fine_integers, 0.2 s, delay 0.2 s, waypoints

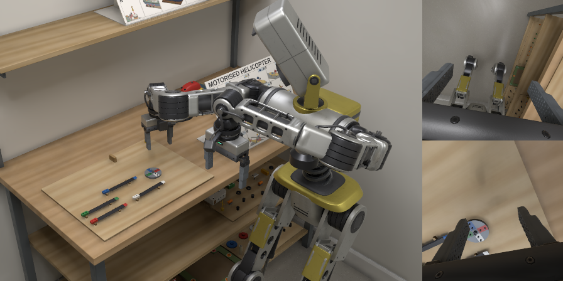R 201 -507 90, 0 0 -100, -96 28 0, 72. L 403 2 322, 0 0 -100, 0 -100 0, 110. Base. Camera 1305 817 1200, -61 -59 -54, -70 71 2
20078,-50710,9016,18796,-25159,14,7167,40268,173,32219,-31407,-13,-4,11000,0,0,0

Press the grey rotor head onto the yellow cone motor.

26393,-46999,5713,21630,-22848,11,7167,40262,213,32232,-31416,-11,-3,11000,-9,0,0
